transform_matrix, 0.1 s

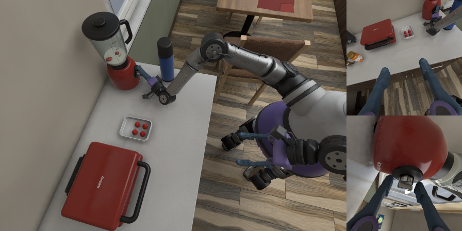R 529 -709 994, 19 -98 6, 16 10 98, 52. L 435 -109 1209, 52 -53 -67, -72 -69 -1, 70. Camera 658 -131 1725, -18 -34 -92, -85 52 -3
right matrix: 0.968 0.157 0.195 0.529 0.181 0.096 -0.979 -0.709 -0.172 0.983 0.064 0.994; gripper: 0.052
left matrix: 0.456 -0.724 0.517 0.435 -0.490 -0.689 -0.533 -0.109 0.743 -0.010 -0.670 1.209; gripper: 0.070

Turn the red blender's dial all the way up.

right matrix: 0.968 0.157 0.195 0.531 0.182 0.096 -0.979 -0.712 -0.172 0.983 0.064 0.995
